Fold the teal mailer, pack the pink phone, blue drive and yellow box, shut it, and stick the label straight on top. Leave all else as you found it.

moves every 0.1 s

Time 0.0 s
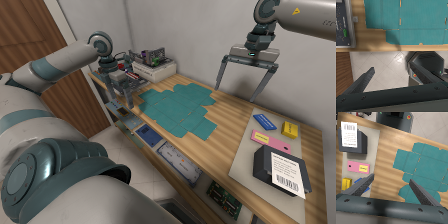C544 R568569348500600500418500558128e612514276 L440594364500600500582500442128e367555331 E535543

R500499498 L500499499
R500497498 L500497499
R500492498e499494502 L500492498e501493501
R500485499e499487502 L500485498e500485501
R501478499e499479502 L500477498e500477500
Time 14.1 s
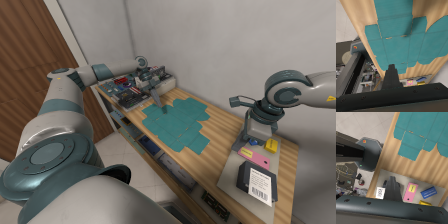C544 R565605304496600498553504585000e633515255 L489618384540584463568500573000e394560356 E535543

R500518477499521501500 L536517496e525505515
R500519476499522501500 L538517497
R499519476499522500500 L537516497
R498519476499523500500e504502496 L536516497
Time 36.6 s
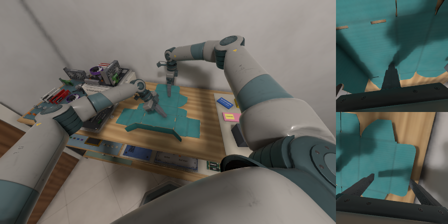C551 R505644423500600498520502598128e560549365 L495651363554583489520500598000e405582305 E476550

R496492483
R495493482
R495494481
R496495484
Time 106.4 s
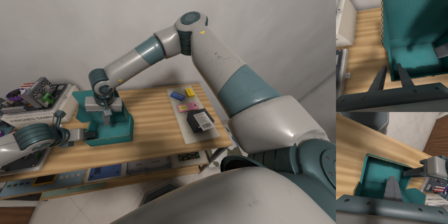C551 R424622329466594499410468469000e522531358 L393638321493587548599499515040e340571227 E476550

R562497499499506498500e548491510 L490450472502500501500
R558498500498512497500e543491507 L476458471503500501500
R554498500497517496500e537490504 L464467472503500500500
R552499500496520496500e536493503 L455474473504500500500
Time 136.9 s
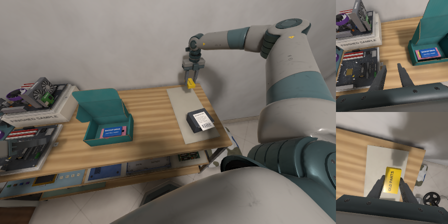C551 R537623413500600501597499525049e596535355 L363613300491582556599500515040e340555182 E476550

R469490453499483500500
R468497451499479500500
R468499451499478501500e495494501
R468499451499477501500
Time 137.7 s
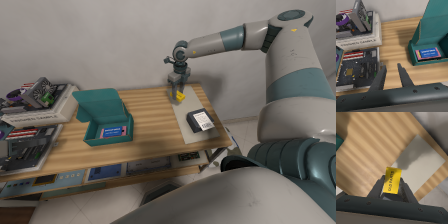C551 R513621378500600500570500572049e593530356 L363613300491582556599500515040e340555182 E476550

R468499452500478501500e476493507
R468499452500477501500
R468499451499477501500
R469499451499478500500
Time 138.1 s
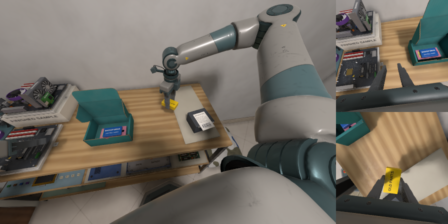C551 R501621360500600500546500589049e584527358 L363613300491582556599500515040e340555182 E476550

R469500451499478500500
R469500452499478500500e459495508
R468499452499478501500e455494506
R468499452499478501500
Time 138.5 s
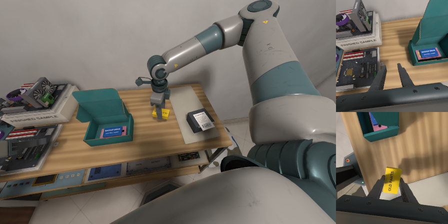C551 R489622343500600500520500598049e569526361 L363613300491582556599500515040e340555182 E476550

R468499452499477500500
R465499455499477500500
R460500460499479500500e442499500
R452501469500484501500e439501497
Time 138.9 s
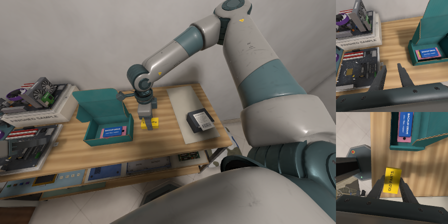C551 R475622327501600499492501600049e549525362 L363613300491582556599500515040e340555182 E476550

R446502478500490501500e438503494
R441502485e440507492
R438502489e441508489
R437502491e441511486
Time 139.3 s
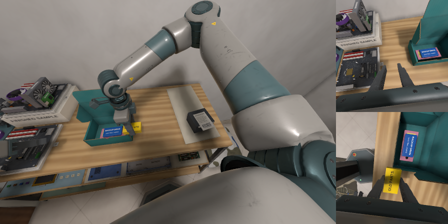C551 R453623322501600499486501599049e527526359 L363613301491582556599500515040e340555183 E476550

R437502492e444511484
R438502494500500501500e447512482
R440504499
R447506512
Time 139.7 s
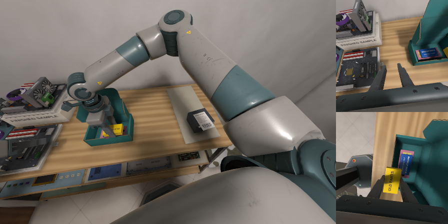C551 R430624320501600499485501599049e507530353 L363613301491582556599500515040e340555183 E476550

R457508525
R469509533
R480509534
R490506523
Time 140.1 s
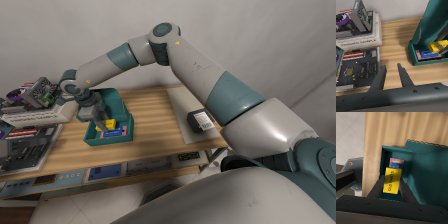C551 R419628331501600499485502599049e499537350 L363613301491582556599500515040e340555183 E476550

R497502512
hold
hold
hold
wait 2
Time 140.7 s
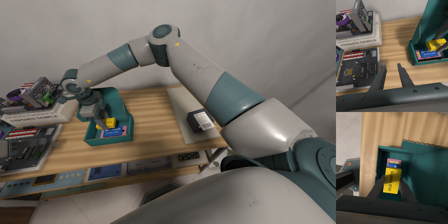C551 R418628333500600499485501599049e499538350 L363613301491582556599500515040e340555183 E476550

R502498500
R503498501
hold
R502499500
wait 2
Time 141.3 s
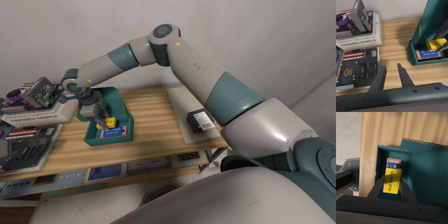C551 R419628333500600499485501599049e499537350 L363613301491582556599500515040e340555183 E476550

R501499501 L501499501 B499500500
R501499504 L501499504 B496501500
R501498507 L501499507 B493503499
R501498508 L501498508 B492504499
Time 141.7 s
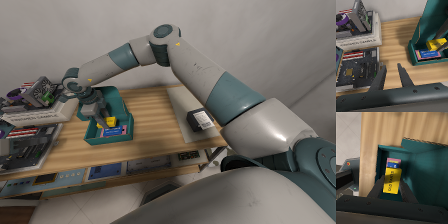C551 R418628335500600499485501599049e499538350 L363613302491582556599500515040e340555184 E476550

R501498508 L501498508 B492504500
R501499507 L501499507 B493503500
L502499505
hold
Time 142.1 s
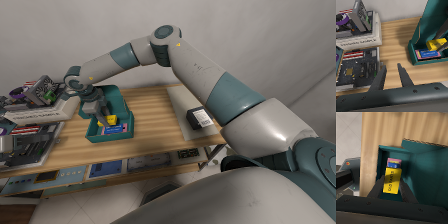C550 R419628337500600499485501599049e500538351 L363613305491582557599500515040e339556188 E476550

hold
hold
R501499499
hold
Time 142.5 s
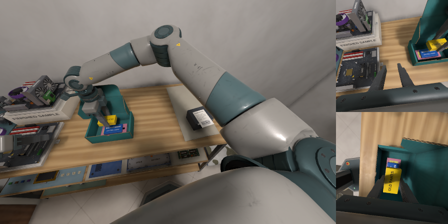C551 R418628337500600499485501599049e500538350 L363613305491582556599500515040e339556187 E476550

hold
hold
hold
R501514499
R500529499
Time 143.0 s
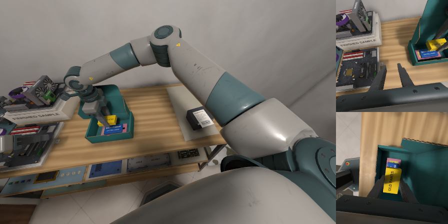C551 R418629337500600499485501599049e500539350 L363613305491582557599500515040e339556187 E476550

R501538499
R501536499500499500500
R502528499
R501520499
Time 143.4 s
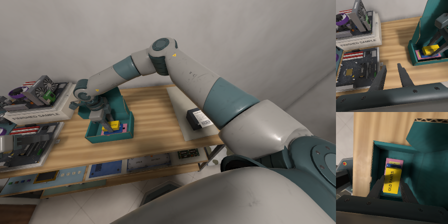C551 R418643337500600499485501599049e498547350 L363613305491582556599500515040e339556187 E476550

R501510500
hold
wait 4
R501499498
hold
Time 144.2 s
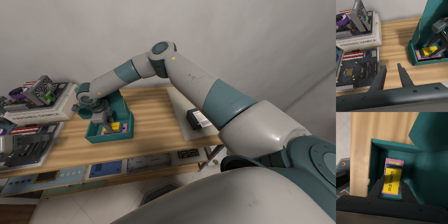C551 R418645337500600500485500599049e498549350 L363613305491582556599500515040e339556187 E476550

hold
hold
R501499500501500500512
hold
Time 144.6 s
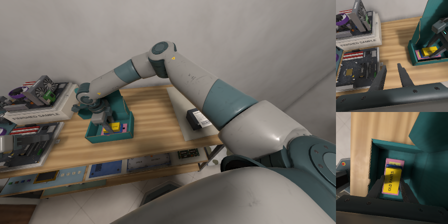C551 R418646337500600500485500599061e498549350 L363613305491582556599500515040e339556187 E476550

hold
hold
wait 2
R501495499
R501477499
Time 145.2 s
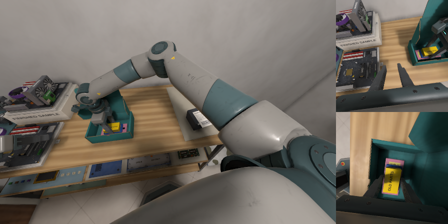C551 R418645337500600501485500599061e497549350 L363613305491582556599500515040e339556187 E476550

R502456499499500500460
R506442499499500500460
R512441498500500501460
R526451495500500505477
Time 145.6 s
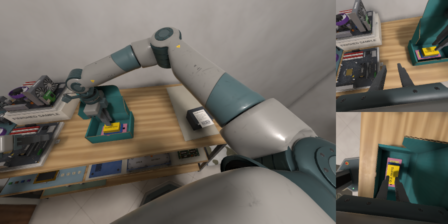C551 R420628337500600500485500599013e501538351 L363613305491582557599500515040e339556187 E476550

R540463492500500509500e552469519 L504498502501500500505
R551472491500501512500 L516497512505500501500
R554475493499501513500 L529496525510501502500
R552477500499500512500 L538496533513502502500
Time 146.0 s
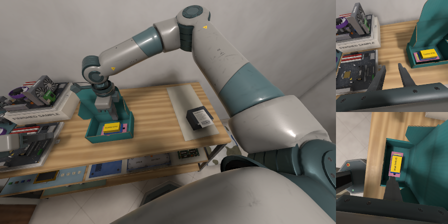C551 R435616334486599501486497599000e523527359 L367612309491579561599500515045e338557191 E476550

R547479508499500511500 L541496535514502502500
R542486514499500508500 L541496535514502502500
R537494517499500505500 L541495535514502502500
R526500523 L540495535514502502500e501522545
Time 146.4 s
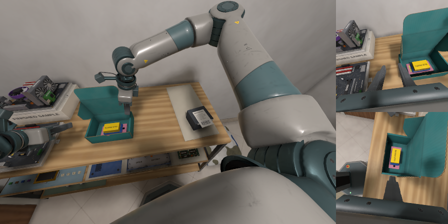C551 R451610338475597500486496599000e547527362 L382611322490567574599501512045e337564204 E476550

R513503529500500501500 L538495533514501501500
R497505533e504508502 L526496522510501501500
R488505531e493508502 L514498510
R488503521e490505501
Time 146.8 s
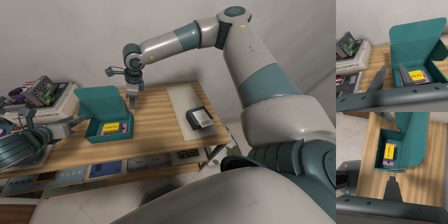C551 R451612349474596500486496599000e551529363 L392610331491557582599500511045e338570216 E476550

hold
hold
hold
hold
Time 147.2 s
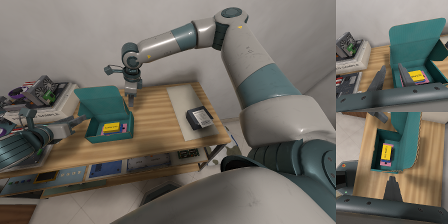C551 R450612352474597500486496599000e550530363 L392610331491556582599500511045e338570216 E476550

hold
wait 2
L501498499
hold
hold
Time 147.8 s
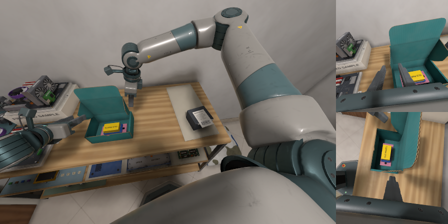C551 R450612352474597500486496599000e550530363 L392610331491556582599500511045e338570216 E476550

hold
L500509509503503501500
L498518519505505501500
L498523527504505501500
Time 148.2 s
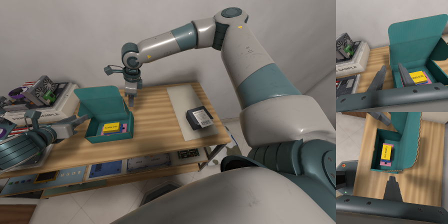C551 R450612352474597500486496599000e550530363 L391614335493554584600501507045e338572216 E476550

L498521531
L500519532
L500518530
L500512520501498500500
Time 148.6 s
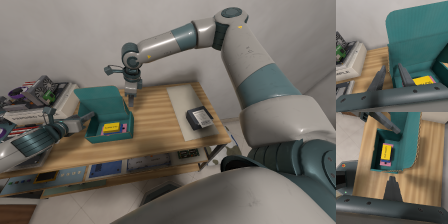C551 R450612352474597500486496599000e550530363 L390622347494553585600501506045e340578223 E476550

L501505509501496500493
L502500502500495500500e503504512
L502498499500495500478e503502511
L502498499500495500500
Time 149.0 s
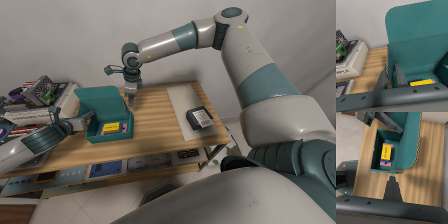C551 R450612352474597500486496599000e550530363 L390623348490553584599501512023e341580227 E476550

R501500499 L502499499500495499486
R498501496502500501500 L501499500500496499500
R494502493503500501500 L501499500500498500492
R489501493504500501500
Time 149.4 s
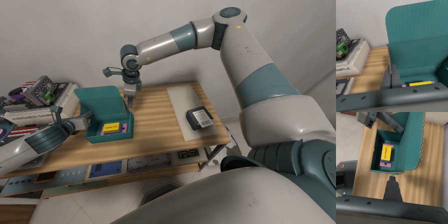C551 R448613351473596502486494599000e549530363 L390623348487553584599500516002e342581229 E476550

R486500495 L501499499501500500500
R490501494 L501499497505500501500
R496503492 L502500495510500502500
R501505490 L502501494513500502500
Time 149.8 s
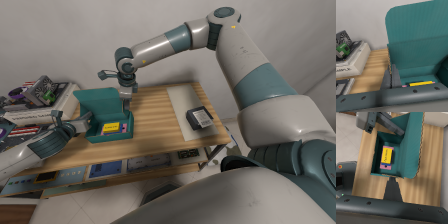C551 R445614348473596504486492599000e544530363 L391623347486546588599500516002e343584227 E476550

R503505489 L503502493514500502500
R503506489 L503502494514500502500
R503506490500501500500 L503502494514500503500
R503507490 L502502494514500503500
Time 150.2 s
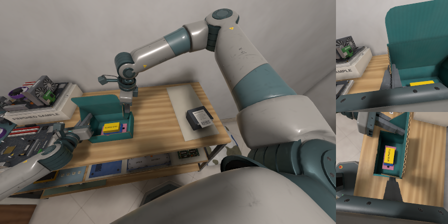C551 R445616345473596504487492599000e544531363 L391624345485529594599500516002e345592220 E476550

R503507491 L502503494514500503500e507520486
R503508491 L502503494514500503500
R502507492 L503503495513501502500
R502505494 L503502496509501502500
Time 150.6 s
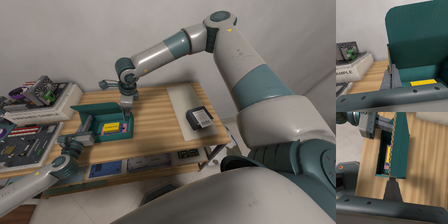C551 R446619342473596504487492599000e543532363 L391626343484512598599500516002e347599215 E476550

hold
hold
hold
R507483508500500497500
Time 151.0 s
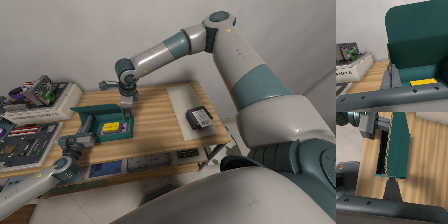C551 R446620342473596504487492599000e542532363 L391626343484510598599500516002e348601214 E476550

R512466515499499494500e505476495
R510452520499499492500
R502450520498499492540
R489453517498500491540
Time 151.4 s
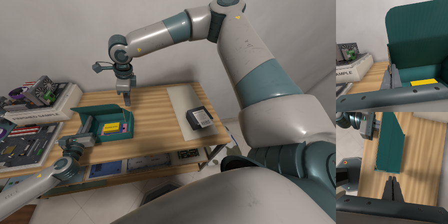C551 R448603349483598502485495599018e543523361 L391626343484510598599500516002e348601214 E476550

R477459512499500491540
R464470504499500491522
R456480497499499492500
R451489492499499492500
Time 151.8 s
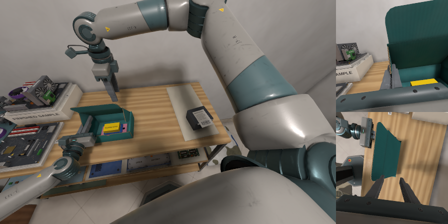C551 R435593350494600500484499599056e526517356 L391626343485510598599500516002e348601214 E476550

R453493489499500493500
R470497484500500495500
R489501481500500498500 L501499500
R502505480
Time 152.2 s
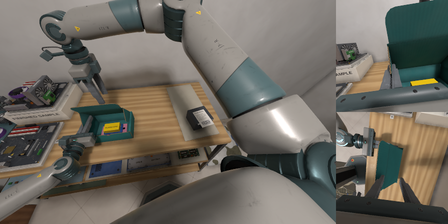C551 R425593345500600499484501599056e510518350 L392626343485510598599500515002e349601214 E476550

R505509482
R504514483499500500500
R503517485e497507501
R503520488499500500500e497507501
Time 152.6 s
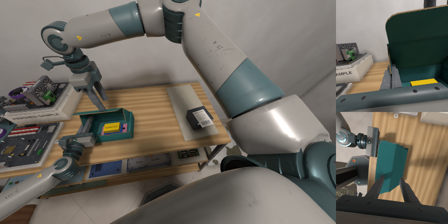C551 R425598339500600498484502599056e509519350 L392626343485510598599500515002e348601214 E476550

R503521492499500500500e497510502
R502523496499500500500
R502523501499500500500
R501523504
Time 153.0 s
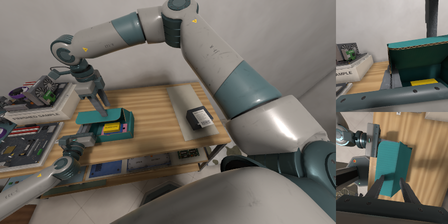C551 R425605337500600496484504599056e509523352 L391626343485510598599500515002e348601214 E476550

R501522507500500500496
R500517507504500501500
R500510507509500501491
R501505506513500502500
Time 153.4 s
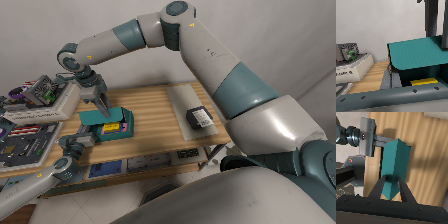C551 R425611339500600502484498599045e508525352 L391626343484510598599500516002e348601214 E476550

R501502505514500502492
R501502506513500502500
R500501507513500502493
R500501507513500502500
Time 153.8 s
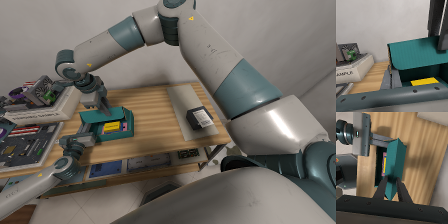C551 R425611341497598517484482597031e507521350 L391626344484510598599501516002e348601214 E476550

R500500506513500502497
hold
hold
hold
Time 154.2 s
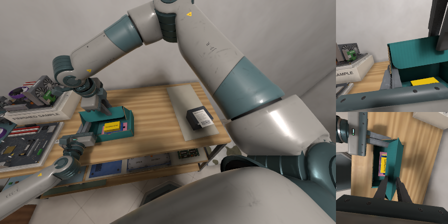C551 R425611342496597526484474595028e505518348 L391626344483511598599501517002e348601215 E476550

R501500502501500501494
hold
hold
R501500501501501500500
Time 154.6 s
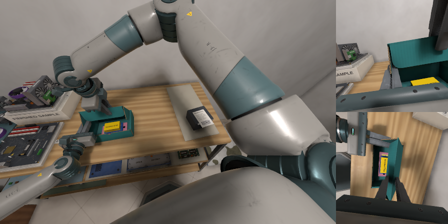C551 R425611342495596526484473595024e505517348 L391626344483511598599501517002e348601215 E476550

R501500501501501500494
hold
R501500500500500500490
hold
